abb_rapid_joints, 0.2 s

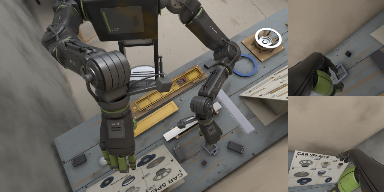R joints 113 -10 -69 36 64 -92 43, 610 60 462, 0 0 -100, 100 0 0, 96, tips 15 -12 123, 21 106 124, 4 106 125, -13 107 122, -28 104 102. L joints 40 47 -42 98 26 -85 63, 544 336 77, -2 1 -100, -86 -51 1, 15, tips 15 -26 124, 15 -68 125, 6 -43 74, -10 -40 66, -21 -39 59. Torso joints 458. Base. Camera 675 134 951, -37 -8 -93, 1 100 -8
T_ROB_R: MoveAbsJ [113.1,-10.1,-69.4,36.0,63.6,-91.8,43.3], vmax, fine, tool0;
T_ROB_R: g_MoveTo 96.0;
T_ROB_R: Set_thumb [15.0,-12.0,123.1];
T_ROB_R: Set_index [21.1,105.6,124.2];
T_ROB_R: Set_middle [4.0,106.3,125.3];
T_ROB_R: Set_ring [-12.5,106.7,121.6];
T_ROB_R: Set_little [-28.1,104.4,102.2];
T_ROB_L: MoveAbsJ [40.5,46.8,-42.1,98.1,26.2,-84.9,62.9], vmax, fine, tool0;
T_ROB_L: g_MoveTo 15.0;
T_ROB_L: Set_thumb [15.1,-25.6,124.4];
T_ROB_L: Set_index [15.1,-67.8,125.4];
T_ROB_L: Set_middle [6.2,-43.3,74.5];
T_ROB_L: Set_ring [-9.9,-40.3,66.2];
T_ROB_L: Set_little [-20.9,-39.4,59.3];
Set_torso [457.7];
Set_base [0.0,0.0,0.0];

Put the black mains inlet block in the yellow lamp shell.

T_ROB_R: Set_thumb [14.9,-12.0,123.1];
T_ROB_L: MoveAbsJ [44.6,40.2,-42.8,87.4,21.1,-86.7,66.7], vmax, fine, tool0;
T_ROB_L: Set_thumb [15.3,-25.6,124.8];
T_ROB_L: Set_index [15.3,-68.1,125.7];
T_ROB_L: Set_middle [6.1,-43.3,74.6];
T_ROB_L: Set_ring [-10.0,-39.9,66.1];
T_ROB_L: Set_little [-20.7,-39.4,59.3];
